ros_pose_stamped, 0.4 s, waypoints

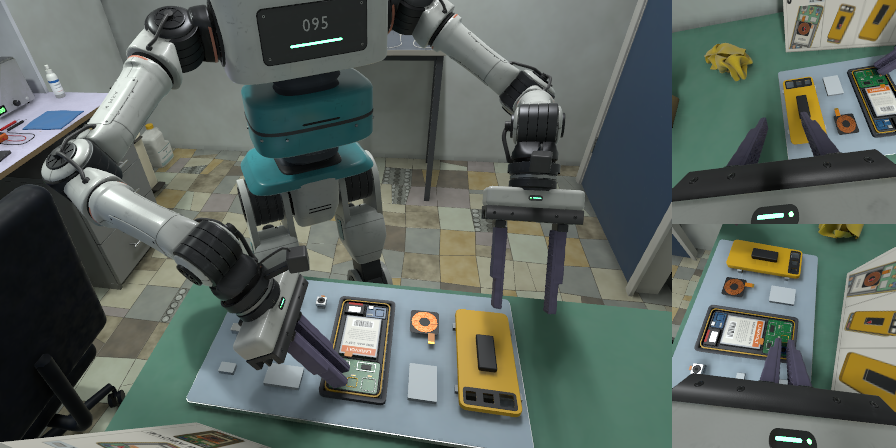R 601 -144 41, 27 47 -84, 86 -50 0, 11. L 627 140 92, 53 -31 -79, -51 -86 0, 62. Base. Camera 931 -235 585, -74 24 -62, 34 94 -6
right_pose: {position: {x: 0.6008, y: -0.1441, z: 0.0405}, orientation: {x: -0.831, y: -0.477, z: -0.247, w: 0.143}}
right_gripper: {position: 0.0108}
left_pose: {position: {x: 0.6267, y: 0.1399, z: 0.0920}, orientation: {x: 0.911, y: -0.251, z: 0.316, w: 0.084}}
left_gripper: {position: 0.0620}
base: {forward: 0.0000, left: 0.0000, turn_left: 0.000}

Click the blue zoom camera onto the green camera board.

right_pose: {position: {x: 0.5984, y: -0.1450, z: 0.0281}, orientation: {x: -0.832, y: -0.477, z: -0.247, w: 0.142}}
right_gripper: {position: 0.0000}
left_pose: {position: {x: 0.6267, y: 0.1398, z: 0.0920}, orientation: {x: 0.911, y: -0.251, z: 0.316, w: 0.085}}
